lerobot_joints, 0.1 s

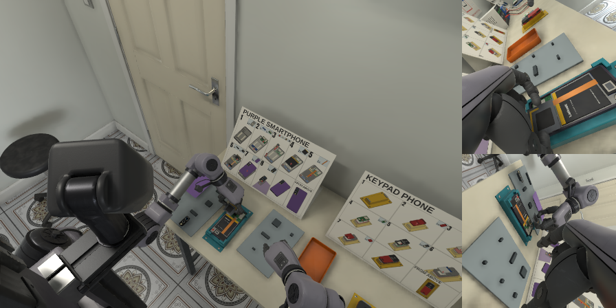R joints 15 25 116 -120 83 106, 482 -162 142, 57 2 -82, 8 99 8, 72, tips 15 -13 123, 26 105 125, 5 44 74, -11 40 66, -27 38 59. L joints 35 4 73 -137 100 107, 552 98 50, 0 -3 -100, -15 99 -2, 23, tips 15 -20 109, 23 -71 109, 5 -45 65, -12 -42 57, -28 -39 52. Torso joints 379. Base. Camera 131 -240 1021, 50 41 -76, 64 -77 1
{"right_j1.pos": 15.0, "right_j2.pos": 24.6, "right_j3.pos": 116.2, "right_j4.pos": -120.2, "right_j5.pos": 82.8, "right_j6.pos": 106.0, "right_grip.pos": 75, "right_thumb_x.pos": 14.9, "right_thumb_y.pos": -12.6, "right_thumb_z.pos": 122.9, "right_index_x.pos": 25.8, "right_index_y.pos": 104.7, "right_index_z.pos": 124.7, "right_middle_x.pos": 5.0, "right_middle_y.pos": 43.7, "right_middle_z.pos": 73.9, "right_ring_x.pos": -11.3, "right_ring_y.pos": 40.1, "right_ring_z.pos": 65.6, "right_little_x.pos": -27.1, "right_little_y.pos": 37.7, "right_little_z.pos": 59.4, "left_j1.pos": 34.8, "left_j2.pos": 4.3, "left_j3.pos": 73.4, "left_j4.pos": -137.4, "left_j5.pos": 100.2, "left_j6.pos": 107.2, "left_grip.pos": 24, "left_thumb_x.pos": 15.3, "left_thumb_y.pos": -19.9, "left_thumb_z.pos": 108.6, "left_index_x.pos": 23.1, "left_index_y.pos": -71.5, "left_index_z.pos": 109.4, "left_middle_x.pos": 5.0, "left_middle_y.pos": -44.8, "left_middle_z.pos": 64.8, "left_ring_x.pos": -11.6, "left_ring_y.pos": -41.7, "left_ring_z.pos": 57.3, "left_little_x.pos": -27.6, "left_little_y.pos": -39.5, "left_little_z.pos": 52.2, "t1.pos": 379.1, "forward.pos": 0.0, "left.pos": 0.0, "turn_left.pos": 0.0}

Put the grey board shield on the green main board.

{"right_j1.pos": 15.0, "right_j2.pos": 24.5, "right_j3.pos": 116.2, "right_j4.pos": -120.1, "right_j5.pos": 82.8, "right_j6.pos": 105.9, "right_grip.pos": 74, "right_thumb_x.pos": 15.6, "right_thumb_y.pos": -11.8, "right_thumb_z.pos": 122.4, "right_index_x.pos": 25.8, "right_index_y.pos": 104.4, "right_index_z.pos": 124.6, "right_middle_x.pos": 5.0, "right_middle_y.pos": 43.6, "right_middle_z.pos": 73.6, "right_ring_x.pos": -11.5, "right_ring_y.pos": 40.1, "right_ring_z.pos": 65.3, "right_little_x.pos": -27.1, "right_little_y.pos": 37.6, "right_little_z.pos": 59.5, "left_j1.pos": 35.5, "left_j2.pos": 1.1, "left_j3.pos": 71.1, "left_j4.pos": -140.6, "left_j5.pos": 98.1, "left_j6.pos": 107.2, "left_grip.pos": 8, "left_thumb_x.pos": 16.0, "left_thumb_y.pos": -25.0, "left_thumb_z.pos": 107.5, "left_index_x.pos": 23.2, "left_index_y.pos": -66.7, "left_index_z.pos": 107.9, "left_middle_x.pos": 5.0, "left_middle_y.pos": -44.8, "left_middle_z.pos": 64.8, "left_ring_x.pos": -11.5, "left_ring_y.pos": -41.7, "left_ring_z.pos": 57.2, "left_little_x.pos": -27.3, "left_little_y.pos": -39.2, "left_little_z.pos": 52.5, "t1.pos": 379.1, "forward.pos": 0.0, "left.pos": 0.0, "turn_left.pos": 0.0}
